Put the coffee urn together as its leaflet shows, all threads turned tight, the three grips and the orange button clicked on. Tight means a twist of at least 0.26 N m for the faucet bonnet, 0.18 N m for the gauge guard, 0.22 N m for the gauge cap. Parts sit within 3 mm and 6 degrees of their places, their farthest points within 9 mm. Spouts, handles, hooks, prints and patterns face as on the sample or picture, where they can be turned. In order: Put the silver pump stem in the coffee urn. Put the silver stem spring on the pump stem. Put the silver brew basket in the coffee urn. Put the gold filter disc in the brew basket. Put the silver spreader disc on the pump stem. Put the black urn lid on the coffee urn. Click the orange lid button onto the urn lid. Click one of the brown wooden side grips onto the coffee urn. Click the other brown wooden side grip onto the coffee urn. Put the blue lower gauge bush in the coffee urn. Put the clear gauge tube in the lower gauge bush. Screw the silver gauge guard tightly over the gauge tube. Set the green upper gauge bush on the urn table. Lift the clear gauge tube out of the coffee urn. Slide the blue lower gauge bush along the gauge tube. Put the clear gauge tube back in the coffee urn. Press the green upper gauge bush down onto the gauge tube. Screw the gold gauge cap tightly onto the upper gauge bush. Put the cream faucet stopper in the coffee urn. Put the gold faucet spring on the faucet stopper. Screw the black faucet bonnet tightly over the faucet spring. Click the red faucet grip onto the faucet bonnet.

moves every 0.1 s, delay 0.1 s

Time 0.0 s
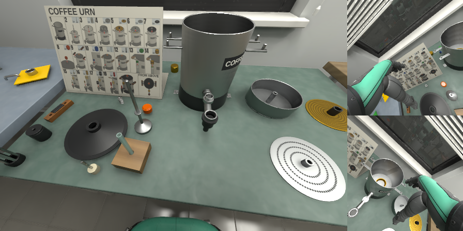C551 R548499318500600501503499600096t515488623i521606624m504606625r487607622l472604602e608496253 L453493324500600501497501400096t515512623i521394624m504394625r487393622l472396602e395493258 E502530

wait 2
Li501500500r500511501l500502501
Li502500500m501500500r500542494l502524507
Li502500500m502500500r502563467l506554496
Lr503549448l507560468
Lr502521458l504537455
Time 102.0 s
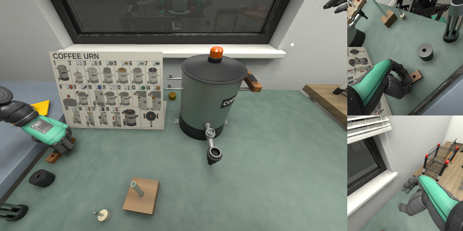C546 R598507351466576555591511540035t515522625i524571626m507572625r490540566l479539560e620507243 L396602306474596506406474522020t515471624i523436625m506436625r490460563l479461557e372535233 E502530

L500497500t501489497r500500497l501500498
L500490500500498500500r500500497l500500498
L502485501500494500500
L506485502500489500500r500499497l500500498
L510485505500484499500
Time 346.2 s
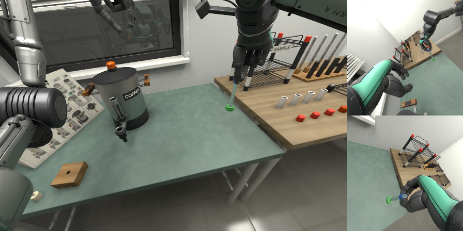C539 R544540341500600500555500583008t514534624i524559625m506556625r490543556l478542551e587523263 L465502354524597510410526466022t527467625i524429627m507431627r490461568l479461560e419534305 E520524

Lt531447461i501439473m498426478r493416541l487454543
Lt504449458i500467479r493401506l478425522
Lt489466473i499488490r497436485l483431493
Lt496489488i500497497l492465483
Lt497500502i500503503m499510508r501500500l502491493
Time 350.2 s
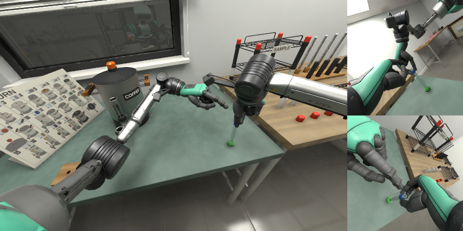C539 R549577332499600494555506583008t514534624i524559625m506556625r490543556l478542551e598540257 L529575344558577473431564533000t533422594i529390621m505460564r490462559l478462554e446574300 E520524

L509520495
L506509497
hold
hold
hold
L503500498
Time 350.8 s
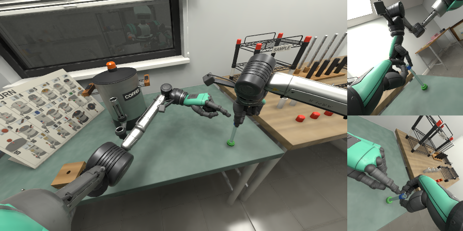C539 R549577332499600494555506583008t514534624i524559625m506556625r490543556l478542551e598540257 L532582343561574471433567531000t533422594i529390621m505460564r490462559l478462554e448578297 E520524

R500501500 L506500496
L510500495
R500502499 L512500494
L512501494
R501501499 L511502494
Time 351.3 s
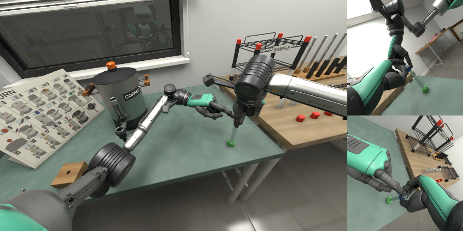C539 R549578332499600494555506583008t514534624i524559625m506556625r490543556l478542551e598540257 L536583341561574471433567532000t533422594i529390621m505460564r490462559l478462554e450578296 E520524

R500500500 L509502496
R500500500 L507502497
hold
L501501499
L500500499
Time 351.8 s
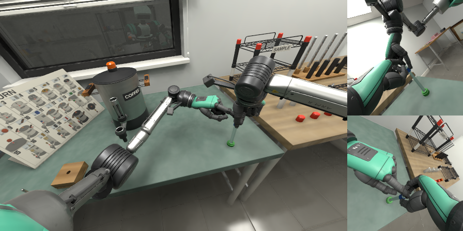C539 R549578332499600494555506583008t514534624i524559625m506556625r490543556l478542551e598541256 L539584339561574471433567531000t533422594i529390621m505460564r490462559l478462554e452579296 E520524

hold
hold
L500501500
R500500500 L500502501
R500501500 L500503500
L500503500
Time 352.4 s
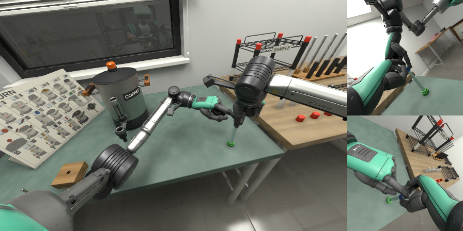C539 R549578332499600494556506583008t514534624i524559625m506556625r490543556l478542551e598541256 L539584339561574471433567531000t533422594i529390621m505460564r490462559l478462554e452579296 E520524

L500503499
L500503500
R500500499 L500503500
L500503500
R500501500t502514496 L500503499
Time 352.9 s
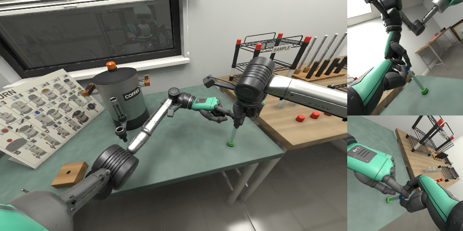C539 R549578332499600494556506583008t514534624i524559625m506556625r490543556l478542551e598541256 L539586340561574471433567531000t533422594i529388621m505460564r490462559l478462554e452580295 E520524

L500504499i500503501
hold
Li500505502
Li500506502
Rt505514496 L501501500501500501500i500507502
Li500508502
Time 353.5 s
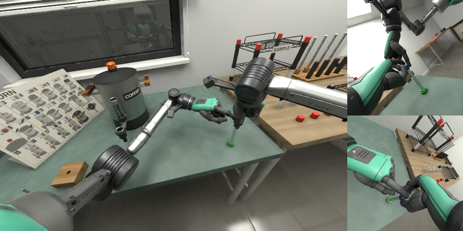C539 R549579332499600494556506583008t513534624i524558625m506556625r490543556l478542551e598541256 L539586339561574471433568531000t533422594i529387620m505460564r490462559l478462554e452580295 E520524

R499501500 L500502500
R499502501 L500503500
L500504500i500505502
R500503500499500501500t505517494m500498500 L500505500
R500503500t505519493i497486494m500497499 L501506500i500506503
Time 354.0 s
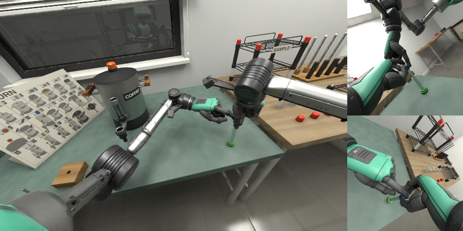C539 R549579332499600494556506583008t513534624i524558625m506556625r490543556l478542551e598541257 L539587340561574471433568531000t533422594i529387620m505460564r490462559l478462554e452580295 E520524

Rt505521492i497485494m500495498 L501506500501500502500i500507503
R500503501
Li500510504
Rt506520493
Li500511504
L501505499i500512505
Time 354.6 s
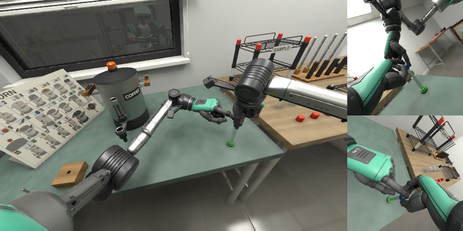C539 R549579332499600493556507583008t513534624i524558625m506556625r490543556l478542551e598541257 L539587340561574471433568531000t533422594i529386620m505460564r490462559l478462554e452580295 E520524

Li500513505
R499503501500500499500 Li499514505
R499504501 L501506500i500513505
L501507500i500513504
R500503501 L501507500i500514504
L501507499i499514504
R500502501 L500508499
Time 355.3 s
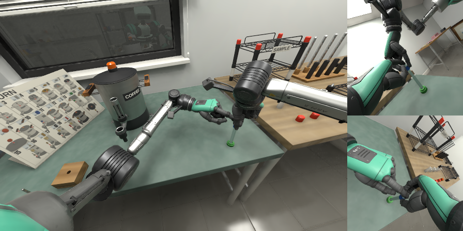C539 R549580332500600493556506583008t513534624i524558625m506555625r490543556l478542551e598542257 L539588340562573471434568531000t533422594i529389621m505460564r490462559l478462554e452580295 E520524

hold
hold
R500501501 Li500514504
Rt507521492
hold
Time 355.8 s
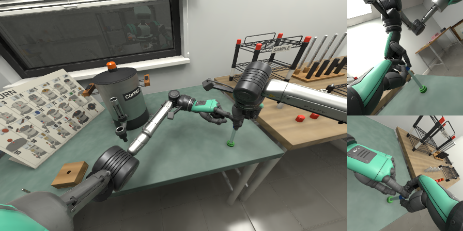C539 R549581332500600493556506583008t513534624i524558625m506555625r490543556l478542551e598542257 L539588340562573471434568531000t533422594i529389621m505460564r490462559l478462554e452580295 E520524

R500500501 Li500514504
R500499501
R500498501 L501505500
R500497501
R500496501501500500500
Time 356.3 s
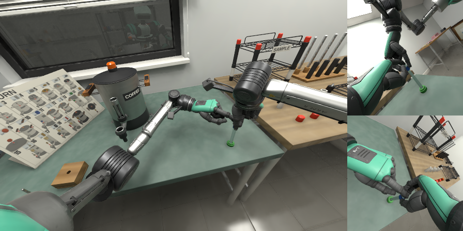C539 R549581332500600493556506583008t514534624i524559625m506555625r490543556l478542551e598542257 L539588340562573471434568531000t533422594i529390621m505460564r490462559l478462554e452580295 E520524

R500495501 Li499514503
R500495501 L500505499
R500495501t505520492i497483493m500497499
L500503499i500514504
R500497500 L500500499i500515504
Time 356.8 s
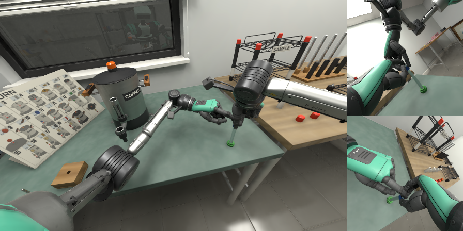C539 R549579332500600494556505583008t515534624i525559626m506555625r490543556l478542551e598541257 L539588340562573471433568531000t533422594i528391621m505460564r490462559l478462554e452580295 E520524

L499498500i500514504
L498497500i500512503
L496495502i500509502
L492493503
L487491506
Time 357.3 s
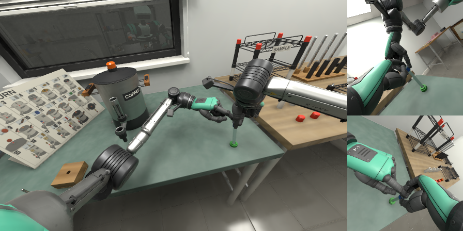C539 R549579332500600494555505583007t516534624i525559626m506555625r490543556l478542551e598541257 L539585340561574472433567531000t533422594i528398623m505460564r490462559l478462554e452580295 E520524

L483488507
Rt503513496i496487495m500499499 L481484509i500491498
L482482508i500488497
L487485506i500490497
Li500495499
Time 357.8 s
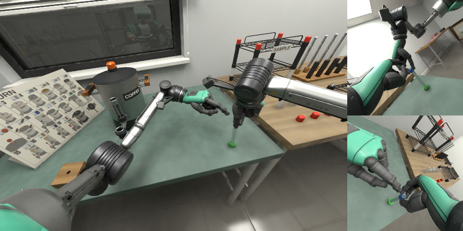C539 R549579332500600494556505583008t515534624i524559626m506555625r490543556l478542551e598541257 L530579344560575472432566532000t533422594i529393622m505460564r490462559l478462554e448577297 E520524

L498498501
Li500499500
hold
hold
Lt499507508i499501500m500501504
Lt497529525i498502502m500501522r500500501l501500501
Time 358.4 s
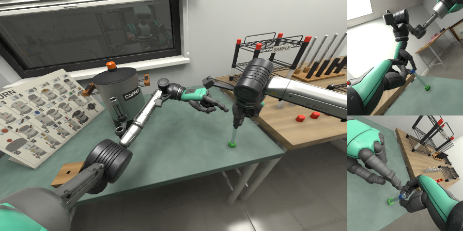C539 R549579332500600494556505583008t515534624i524559626m506555625r490543556l478542551e598541257 L529578344560575472432566532000t533422594i529390622m505460564r490462559l478462554e448576298 E520524

Lt491557531i496503502m500474552r500500502l501500502
Lt487571521i496504502m501441554r500499505l501499503
Lt486560505m501442534l501500502
Lt490537496m501464508l501500502
Lm500482500
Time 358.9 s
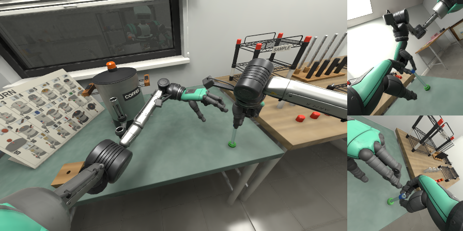C539 R549579332500600494556505583008t515534624i524559626m506555625r490543556l478542551e598541257 L529578344560575472432566532087t518502626i524394624m506406626r490461563l479462557e448576298 E520524

Lr500499501
Rt502514496 Lr500499501l500499501
Lr500499501
Lr500499501
Lr500499501l500500501
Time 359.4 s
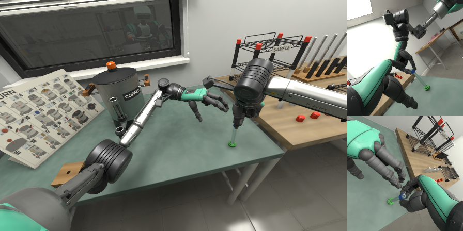C539 R549579332500600494556505583008t514534624i524559626m506555625r490543556l478542551e598541257 L529578344560575472432566532096t515512623i524394624m506393626r490460565l479461559e448576298 E520524

hold
R500498500 L500498500t500492501i500507501m500503499
R502492499502502501500 L499493500t500487501i500512501m500509499
R504485499504505502500 L497486501t500484501i500515501m500512500
R506475498506510504500 L495477502t500487500i500513500m500513500
R507468497508514506500 L493471503t500487500i500512500m500513500
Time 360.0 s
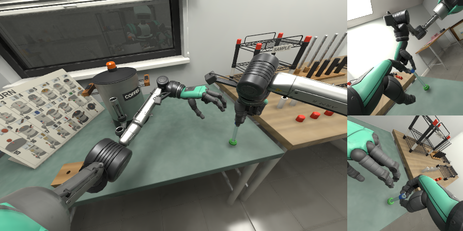C539 R550575332498600497559504581008t514534624i524559626m506555625r490543556l478542551e599540256 L529574345560575472432566532075t515497624i524409625m506404625r490460566l479461560e447575298 E520524

R508468497508516507500e504496497 L493467503t500493500i500511500m500512500
R509474498507517507500e503498497 L493467503t500494500i500505500m500512500e496485509
R509480498506516508500t503515495e504493496 L493467504t500496500i500504500m500505500
R509483498505516509500e506488494 L492467504t500496500m500504500
R509486498504515510500e506492494 L493468503i500503500m500501500
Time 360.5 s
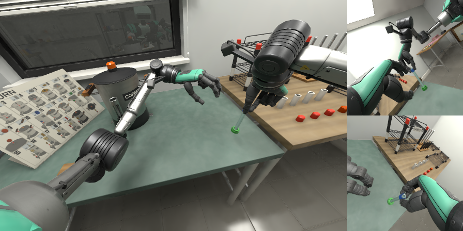C539 R554562331486598512579504562008t514534624i524559626m506556625r490543556l478542551e601537254 L525558346560575472432566532050t515486624i524421625m506420625r490460566l479461560e446569302 E520524

R509487498503515511500e505497495 L493467503t500499500i500501500m500502500
R508488499502515513500e506495494 L493467504499499499500t500497500i500502500m500502500
R507490499501514513500e506492494 L492468504499497497500t500499500i500499500m500501500
R507490499499514513500e504493496 L492468504499496496500i500499500
R505490500497513513500e502492497 L492468504498496496500t500501500i500499500
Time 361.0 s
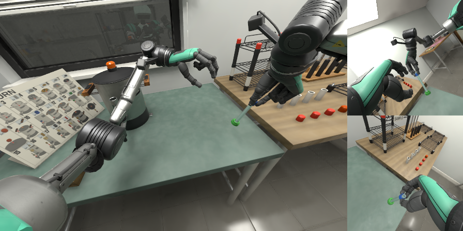C539 R557555331470593522589520540008t514534624i524559626m506556625r490543556l478542551e604533251 L521541348562573473433568529045t515483624i524423625m506423625r490460566l479461560e446562305 E520524

R504491501496512515500e502492497 L492468504498497496500
R504493502497510516500e503495496 L492468504498497496500
R504495502497508517500 L493469504498496496500
R503495502497507517500 L493467504499496496500
R503496503498506518500 L492468504499496496500
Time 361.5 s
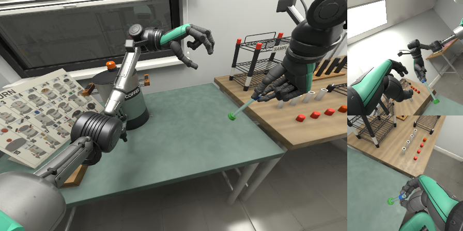C539 R558552332450583524586546522008t514534624i524559626m506556625r490543556l478542551e605531249 L518525350569568475436573523046t515484624i524423625m506423625r490460566l479461560e444556307 E520524

R502497503499506519500 L492469504499496496500
R502498503499504519500 L494475503498497496500
R502497503499503519500 L496481502499498497500
R500497505499502519500 L498490501
R499498505499502519500
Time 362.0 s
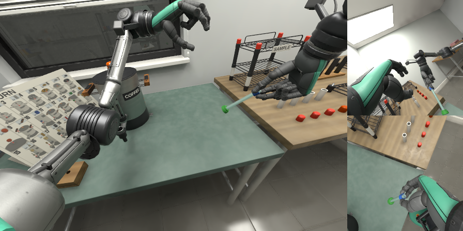C539 R558549334427563526568572514008t514534624i524559626m506556625r490543556l478542551e608536247 L515513352574563477440577519046t515484624i524423625m506423625r490460566l479461560e444551309 E520524

R497499506498501519500
R496499506498501519500 L500500500
R495500507498501519500
R495500507498501519500
R495500507498501520500
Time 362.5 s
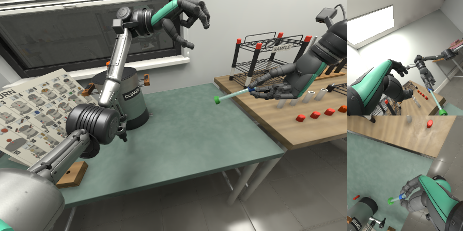C539 R556548337411537526541591510008t514534624i524559626m506556625r490543556l478542551e608542246 L515512352574563477440577519046t515484624i524423625m506423625r490460566l479461560e444551309 E520524

R494500506499501520500t504516494i497486494m500497499
R493500506500501519500
R493499506500501519500
R493499505501500519500
R493499505502500520500
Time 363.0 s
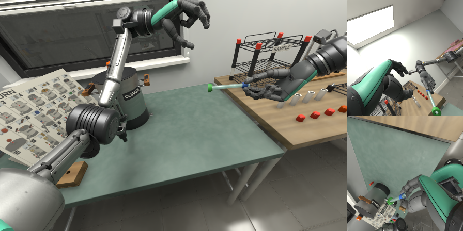C539 R552547340404506527508599508008t514534624i524559625m506555625r490543556l478542551e607549246 L515512352574563477440577519046t515484624i524423625m506423625r490460566l479461560e444551309 E520524

R492498504502500520500
R492498504502500519500
R492498503503501519500
R491498503503501519500
R490497503503501519500
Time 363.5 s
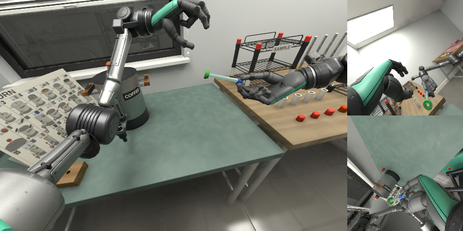C539 R549545342408472527475596512008t514534624i524559625m506555625r490543556l478542551e604559245 L515512352574563477440577519046t515484624i524423625m506423625r490460566l479461560e444551309 E520524

R489497503503500519500i497485494
R489497503504501519500
R489497503504501519500
R488496503504501519500
R488496502504501519500
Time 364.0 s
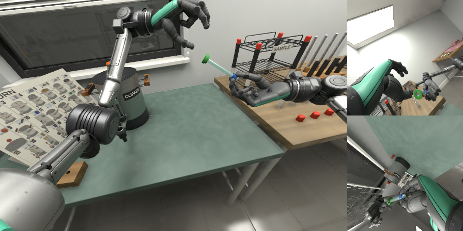C539 R544542344422443525445582517008t514534624i525559625m506555625r490543556l478542551e598570244 L515512352574563477440577519046t515484624i524423625m506423625r490460566l479461560e444551309 E520524

R490496501504500515500
R493497501503500511500
hold
hold
hold
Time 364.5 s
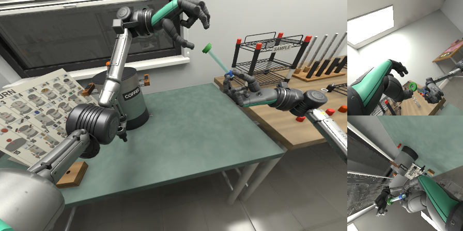C539 R541540345435427522430569521008t514534624i525559625m506555625r490543556l478542551e591578245 L515512352574563477440577519046t515484624i524423625m506423625r490460566l479461560e444551309 E520524

hold
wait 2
L500503501499500500500
L501506502
L506511500
L511513497
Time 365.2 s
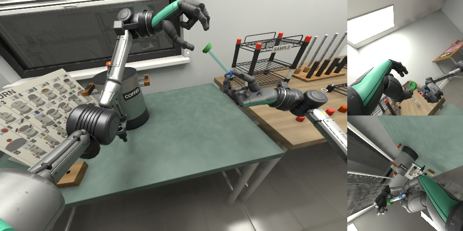C539 R541540345435427522430569521008t514534624i525559625m506555625r490543556l478542551e591578245 L515514353574563477440578518046t515484624i524423625m506423625r490460566l479461560e444551309 E520524

L515515495
L515515495t500497500i500503500m500502500
L514515494t500492500i500508500m500508500
L513513495t500488500i500512500m500512500
L510510496t500489500i500512500m500512500
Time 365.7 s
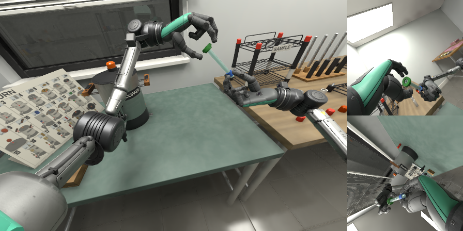C539 R541540345435427522430569520008t514534624i525559625m506555625r490543556l478542551e591578245 L521521351574563477440578518039t515480624i524426625m506426625r490460566l479461560e446557307 E520524

L507507497t500497500i500506500m500505500
L504504498t500497500i500503500m500503500
L502502499t500499500i500502500
Lt500493498i499504499m500504499r500500499l500499499
Lt499500500i500501500m501500500r500500501l500499500
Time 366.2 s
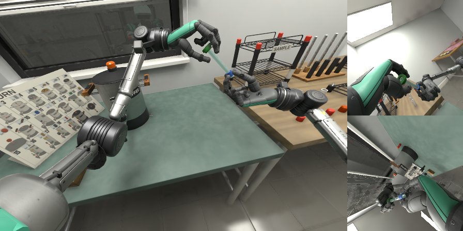C539 R541540345435427522430569520008t514534624i525559625m506555625r490543556l478542551e591578245 L525524350574563477440578518019t515471624i524437626m506437625r490460566l479461560e447560306 E520524

L500499500t500495499i500502499m500502499r499500500l500500499
Lt500501501i500498500m500499500r500500501l500500501
Li500498500
Lm500499501
hold
hold
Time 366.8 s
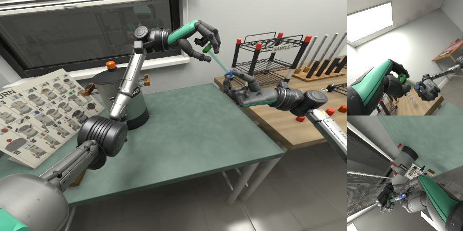C539 R541540345435427522430569520008t514534624i525559625m506555625r490543556l478542551e591578245 L525525350574563477440578518016t515469624i523438625m506438625r490460566l478461560e447560306 E520524

Rt505516495 L501500499t500495500i500504500m500505500
hold
L501500500t500495500i500504500m500505500
Rt504513496i497487495m500498499 Lt500495500i500504500m500505500
Lt500500499i500504500m500506500
Lt500498499i500501500m500501499
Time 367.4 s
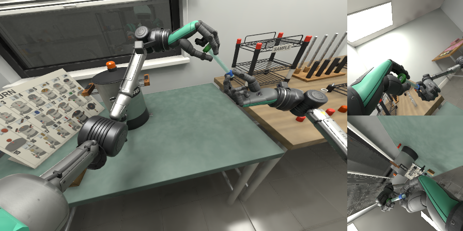C539 R541540345435427522430569521008t515534624i525559625m506555625r490543556l478542551e591578245 L525525350574563477440578518006t515464625i524442625m506443626r490460566l478461560e448560306 E520524

Lt501490497i499502499m500503498r500500499l501500499
Lt502481494i499505498m500505496r500500497l501500497
Lt502478492i499508497m499509495
Lr500500497l500500497
L500499499i498508497r500500497
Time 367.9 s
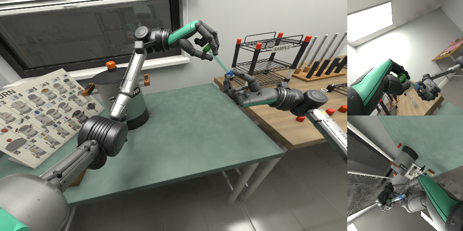C539 R541540345435427522430569521008t515534624i525559625m506555625r490543556l478542551e591578245 L525525350574563477440578518002t516462624i524444625m506445625r490460564l479460558e448560306 E520524

Lt501482493l500500498
Li498508497r500500497l501499498
hold
Lr499500497l500499498
hold
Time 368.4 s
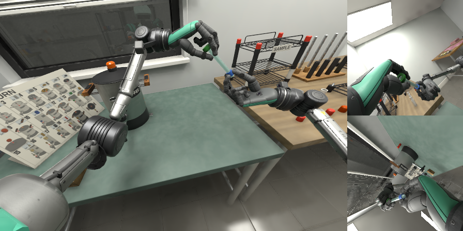C539 R541540345435427522430569521008t515534624i525559625m506555625r490543556l478542551e591578245 L525525350574563477439577518001t515461624i524445625m505446625r491460560l479460554e448560306 E520524

Rt502514495 Lr500499498l500500498
L500499499
Lr500499499l500499498
hold
Lm500508497r499499499
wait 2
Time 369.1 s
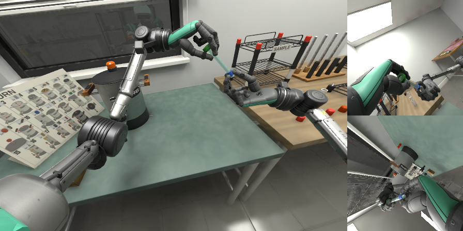C539 R541540345435427522430569520008t514534624i524558625m506555625r490543556l478542551e591578245 L525525350574563477439577518001t515461624i524445625m505446625r490458556l478458551e448560306 E520524

R500500499 Lr500499499
R501501499
R502502499
R503503499
R503503499t504516495i497487495m500498499
R503503499t504519494i496486494m500497498
R503504499t504521493i496485494m500495498
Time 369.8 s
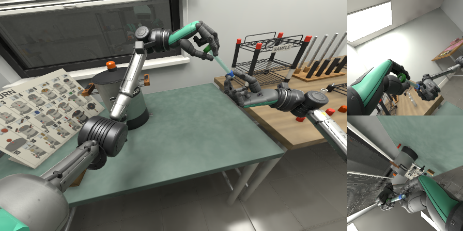C539 R541541344435427522430569521008t514534624i525558625m506555625r490543556l478542551e592578244 L526525350574563477439577518001t515461624i524445625m505446625r490457556l478458551e448560306 E520524

R503504499
Rm500496498
hold
hold
R503502499
R503503499
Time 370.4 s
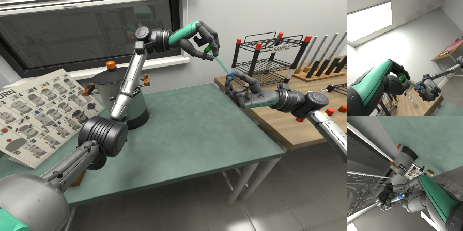C539 R542541344435427522430569521008t515534624i523559626m506555625r490543556l478542551e592578244 L526525350574563477439577518001t515461624i524445625m505446625r490457556l478458551e448560306 E520524

R504504499 Lt500482493i498508497
R504504499
R504504499
R504504499
hold
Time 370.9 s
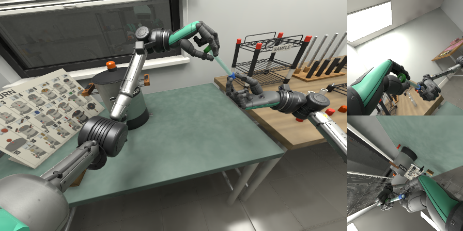C539 R543542344435427522430569521008t515534624i523559626m506555625r490543556l478542551e592578244 L526525350574563477439577518001t515461624i524445625m505446625r490457556l478458551e448560306 E520524

R503503499
hold
R502503500
hold
R502502500
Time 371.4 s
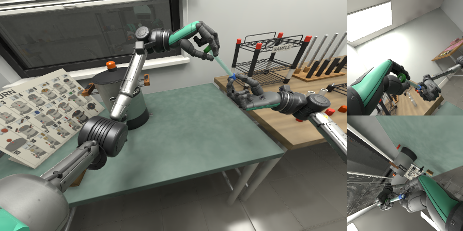C539 R544543344435427522430568521008t515534624i523559626m506555625r490543556l478542551e592579243 L526525350574563477439577518001t515461624i524445625m505446625r490457556l478458551e448560306 E520524

hold
hold
R502503499
R503503499
hold
